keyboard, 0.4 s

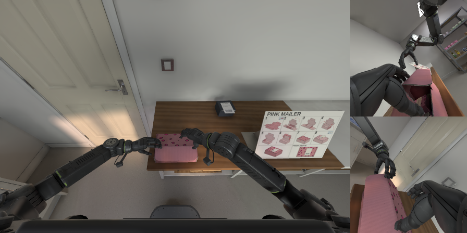R 62 509 280, -23 95 19, -71 -30 64, 62, tips 13 2 105, 18 77 105, 3 77 105, -11 77 102, -23 78 91. L -104 568 264, 71 70 4, -69 71 -17, 70, tips 12 2 104, 18 -81 105, 3 -80 105, -10 -81 102, -23 -81 89. Base. Head 0 49. Camera 1568, 0 75 66, 100 0 0

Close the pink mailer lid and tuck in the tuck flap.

R> a41 f16 s18 k1 e15 l1 x1 L> x1
